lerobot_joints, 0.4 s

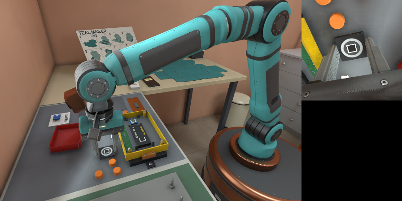R joints -44 24 83 0 73 95, 653 574 17, -1 0 -100, 77 63 -1, 43. Base. Camera 414 875 395, 28 -83 -49, -94 -33 2
{"j1.pos": -44.1, "j2.pos": 24.2, "j3.pos": 82.9, "j4.pos": 0.1, "j5.pos": 73.1, "j6.pos": 94.8, "grip.pos": 39, "forward.pos": 0.0, "left.pos": 0.0, "turn_left.pos": 0.0}

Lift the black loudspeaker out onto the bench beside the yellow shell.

{"j1.pos": -44.1, "j2.pos": 24.4, "j3.pos": 83.2, "j4.pos": 0.1, "j5.pos": 72.7, "j6.pos": 94.9, "grip.pos": 51, "forward.pos": 0.0, "left.pos": 0.0, "turn_left.pos": 0.0}
